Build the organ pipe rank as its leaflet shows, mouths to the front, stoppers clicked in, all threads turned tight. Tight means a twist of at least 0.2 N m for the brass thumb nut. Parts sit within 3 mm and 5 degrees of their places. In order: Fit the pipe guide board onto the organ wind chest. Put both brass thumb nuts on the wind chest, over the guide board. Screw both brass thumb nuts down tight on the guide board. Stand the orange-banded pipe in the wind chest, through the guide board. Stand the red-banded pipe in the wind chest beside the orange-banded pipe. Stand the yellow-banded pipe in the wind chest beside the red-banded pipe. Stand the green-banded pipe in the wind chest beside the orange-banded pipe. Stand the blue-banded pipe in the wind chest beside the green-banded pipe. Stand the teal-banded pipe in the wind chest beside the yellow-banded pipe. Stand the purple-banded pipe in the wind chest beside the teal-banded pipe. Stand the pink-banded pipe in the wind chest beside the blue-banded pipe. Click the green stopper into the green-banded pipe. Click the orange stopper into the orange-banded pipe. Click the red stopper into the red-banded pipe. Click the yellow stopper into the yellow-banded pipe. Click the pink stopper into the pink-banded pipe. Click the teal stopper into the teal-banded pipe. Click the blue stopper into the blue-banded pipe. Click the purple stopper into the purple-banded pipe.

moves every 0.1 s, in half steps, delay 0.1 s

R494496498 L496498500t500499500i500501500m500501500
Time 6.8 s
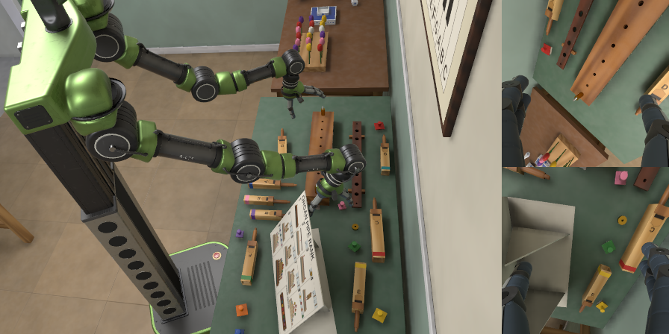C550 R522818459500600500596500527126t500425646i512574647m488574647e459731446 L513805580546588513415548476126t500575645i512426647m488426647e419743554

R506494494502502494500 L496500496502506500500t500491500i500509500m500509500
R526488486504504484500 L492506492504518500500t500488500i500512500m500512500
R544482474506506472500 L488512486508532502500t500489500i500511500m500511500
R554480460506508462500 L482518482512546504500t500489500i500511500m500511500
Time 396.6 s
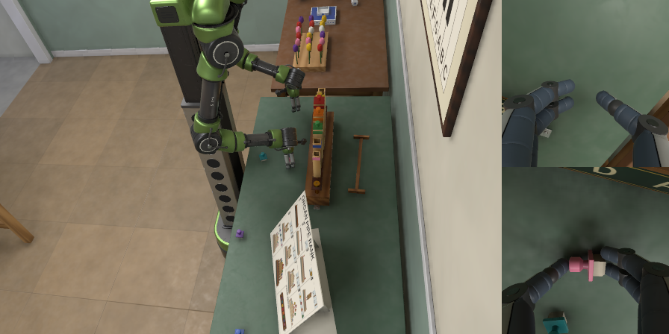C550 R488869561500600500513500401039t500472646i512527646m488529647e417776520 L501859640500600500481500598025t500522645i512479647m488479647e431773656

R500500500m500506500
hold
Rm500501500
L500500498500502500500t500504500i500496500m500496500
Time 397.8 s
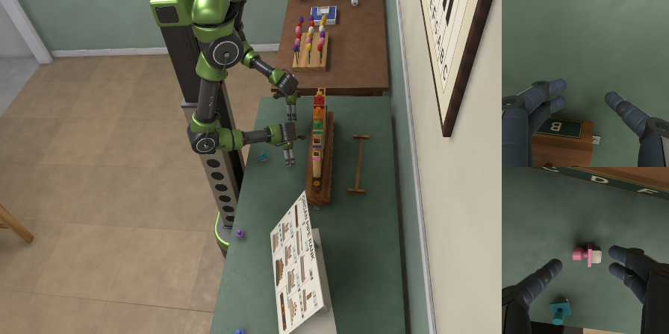C550 R489860561500600501513501401055t500463646i512536646m488536647e414775519 L498859623501600492520508598046t500532645i512469647m488469647e437772668

R491362485520522499500 L480498384484568491500
R493352481524526498500 L482498379484568491500
R499350482524528498500 L481498377484568489500
R507350483524528500500 L481498375484568487500
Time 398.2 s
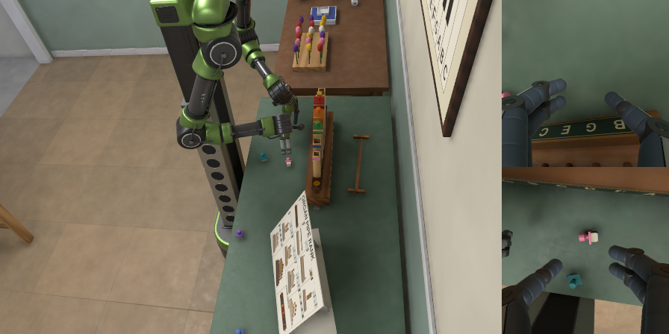C550 R487837559502599512500512401055t500463646i512536646m488536647e404770523 L495858604501599484557513581046t500532645i512469647m488469647e450774673

R527354489526528510500 L479498378483568485500
R546358494526530520500 L482498379483568485500
R566366497527532530500 L483498385485566482500
R580372495528532536500 L483498389485566480500
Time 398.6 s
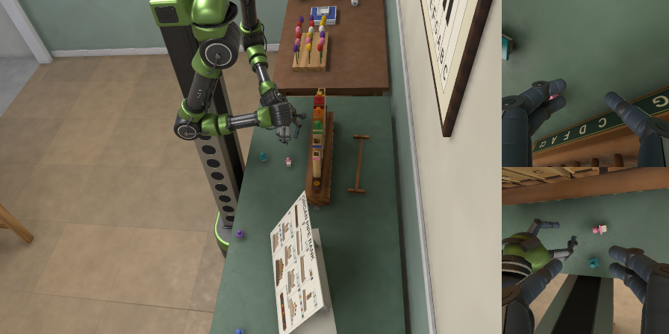C550 R492813558500596526482526405055t500463646i512536646m488536647e402770534 L492858583501597474585512552046t500532645i512469647m488469647e461777670

R586380479534534533500 L485498401485562480500
R585384461535536525500 L485498413487556482500
R580400434533538505500 L488498431489546484500
R577422414526538487500 L489498449491536485500
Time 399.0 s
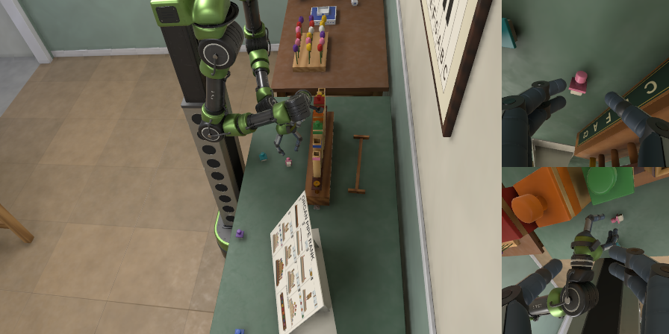C550 R506792555491589545458538417055t500463646i512536646m488536647e423778536 L490858566502594466598505518046t500532645i512469647m488469647e465779664

R584464407512532476500 L493498471492522491500
R597504413495526472500
R608542429477516473500
R615566446465508475500 L500500500
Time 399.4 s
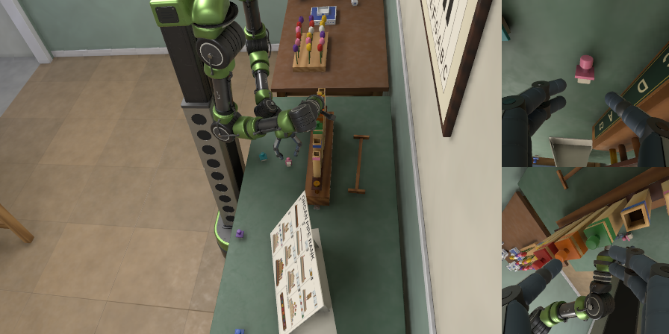C550 R524788538512586549450548428055t500463646i512536646m488536647e438781536 L489858561502593463600500505046t500532645i512469647m488469647e466779662

R615582462455502475500
R615590474451500474500 L500500500
R613594483446498471500
R609596488444494469500
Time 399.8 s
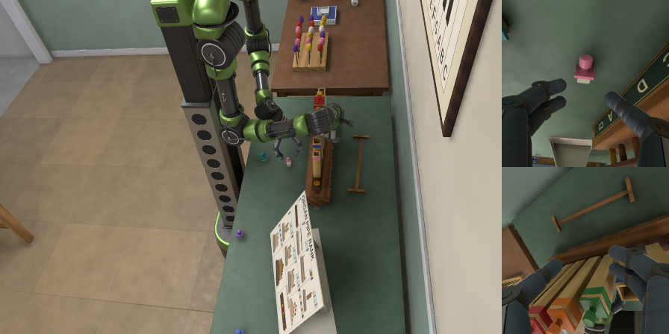C550 R541800533523593529454537419055t500463646i512536646m488536647e443782532 L489858561502593463600500505046t500532645i512469647m488469647e466779662

R604592491446490469500
R594584492450488470500
R580570495457488475500
R564556495464490480500
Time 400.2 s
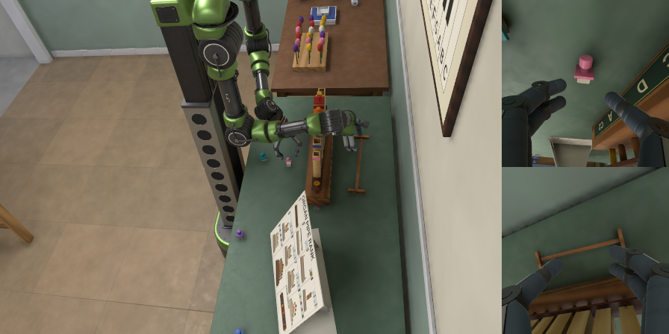C550 R559815530538593503463518409055t500463646i512536646m488536647e448782530 L489858561502593463600500505046t500532645i512469647m488469647e466779662

R540536497
R518518499488496492500
R504504499495498497500
hold
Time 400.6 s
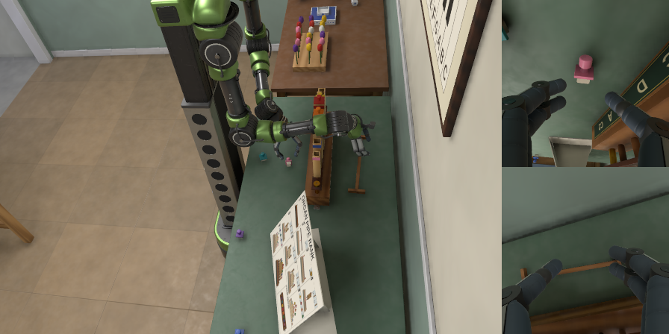C550 R566821529544589493468508406055t500463646i512536646m488536647e451782530 L489858561502593463600500505046t500532645i512469647m488469647e466779662

hold
hold
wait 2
L498500502
L499500504
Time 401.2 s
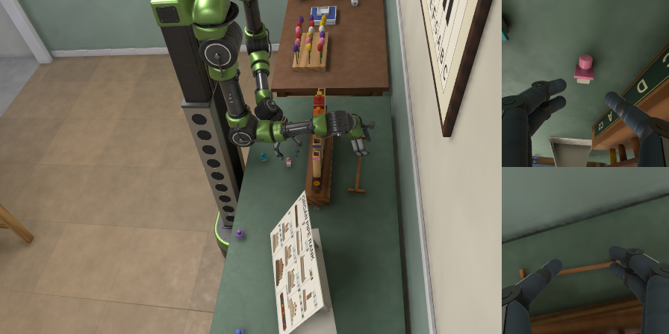C550 R566821529544589493468508406055t500463646i512536646m488536647e451782530 L489858561502593463600500505046t500532645i512469647m488469647e466779662

hold
hold
hold
L496512501496504501500
L494526503490508500500
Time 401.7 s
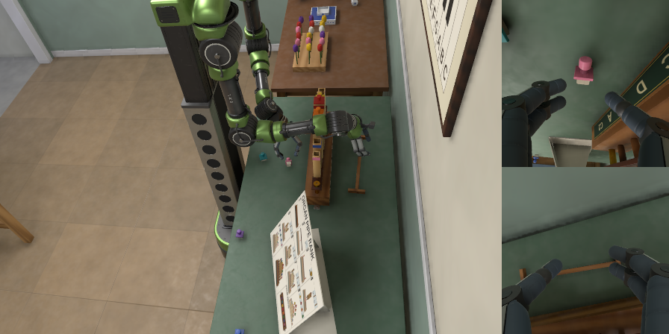C550 R566821529544589493468508406055t500463646i512536646m488536647e451782530 L489858561502593463600500505046t500532645i512469647m488469647e466779663

L496538503
L496540503
L498538500
L498532500
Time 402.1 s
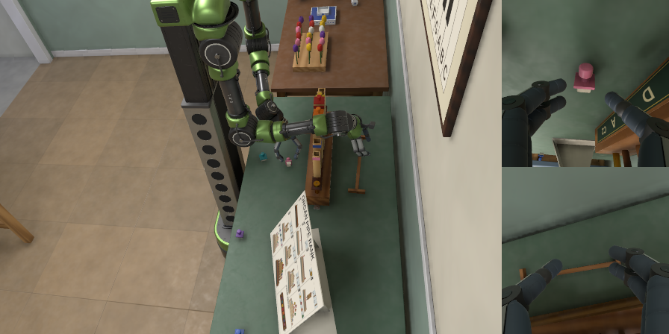C550 R566821529544589493468508406055t500463646i512536646m488536647e451782530 L489864562500591459600501502046t500532645i512469647m488469647e465779663

L498526500
L498520500t500496500i500505500m500504500
Lt500488500i500512500m500512500
Lt500488500i500513500m500512500
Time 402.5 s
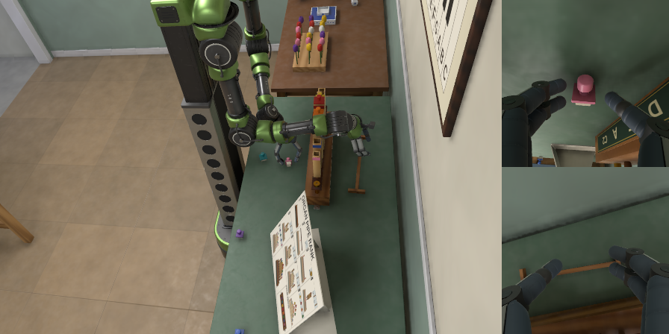C550 R566821529544589493468508406055t500463646i512536646m488536647e451782530 L489868561500591459600501502045t500532645i512470647m488470647e465779661

Lt500488500i500513500m500513500
Lt500498499i500502499m500502499
Lt500495498i500504498m500504498
Lt500492497i500506498m500507498
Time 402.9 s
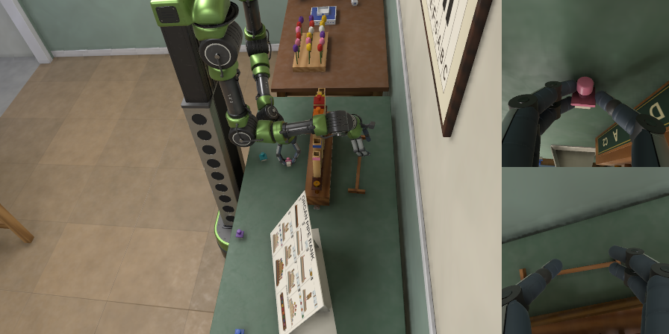C550 R566821529544589493468508406055t500463646i512536646m488536647e451782530 L489869561500591459600501502021t500520646i512483647m488482647e465779661

Lt500490497i500507498m500508498
hold
L498494500i500507498
L498488500
